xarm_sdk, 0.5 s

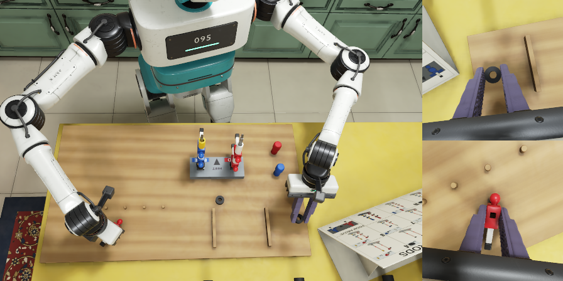R 492 -388 31, -8 10 -99, 79 62 0, 21. L 647 150 91, 38 -14 -92, -34 -94 0, 27. Base. Camera 766 -221 1103, -39 18 -90, 32 95 5
right.set_servo_cartesian([492.4, -388.1, 30.6, -179.9, -7.2, 128.2])
right.set_gripper_position(142)
left.set_servo_cartesian([647.3, 149.8, 90.9, 179.7, -23.7, -19.6])
left.set_gripper_position(176)
base.move(0.0, 0.0, 0.0)

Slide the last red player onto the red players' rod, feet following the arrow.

right.set_servo_cartesian([492.3, -388.5, 88.6, -179.9, -7.1, 128.2])
right.set_gripper_position(3)
left.set_servo_cartesian([647.2, 149.8, 91.0, 179.7, -23.8, -19.6])
left.set_gripper_position(0)
base.move(0.1, -0.2, 0.0)
